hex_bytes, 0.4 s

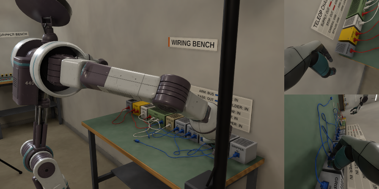R 407 677 1303, 55 72 42, -59 -2 81, 2, tips 22 43 153, 24 74 155, 9 56 79. L -216 536 2162, -2 92 38, -100 0 -5, 14, tips 21 -34 153, 23 -83 155, 9 -54 93. Base. Camera 739, 0 27 96, 100 2 0

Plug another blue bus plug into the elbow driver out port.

80B80C8877E37EE7F9FF17F47FA80A8008008088008007F1800800800800800800E19800800800800800800800800800800800800
